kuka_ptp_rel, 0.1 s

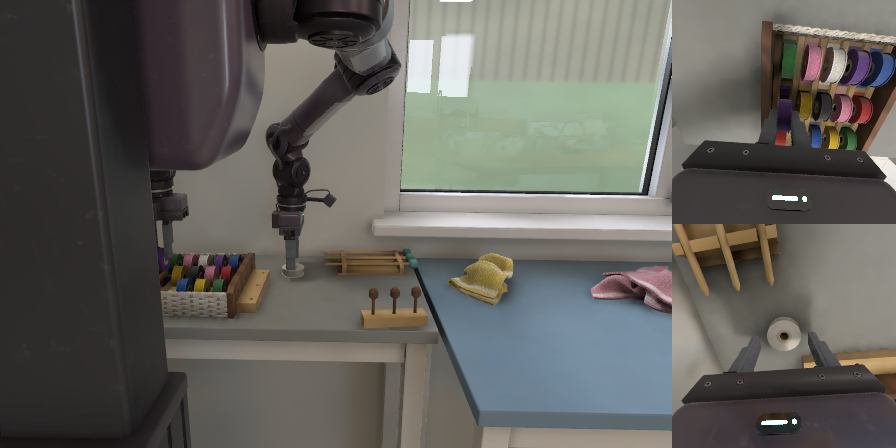R joints 81 14 -119 58 -58 8 50, 566 -129 38, 0 0 -100, -100 1 0, 68. L joints 93 29 -122 98 -59 -2 -22, 450 132 92, 0 0 -100, -1 -100 0, 17. Torso joints 800. Camera -468 -228 411, 96 0 -27, 0 -100 1

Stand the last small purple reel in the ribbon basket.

R: PTP_REL {A1 -0.90, A2 -0.59, A3 -0.23, A4 -1.29, A5 0.57, A6 0.04, A7 -0.37}
L: PTP_REL {A1 -1.50, A2 -0.56, A3 -0.48, A4 -1.38, A5 1.14, A6 -0.68, A7 -0.66}
L: GRIP(0.4)
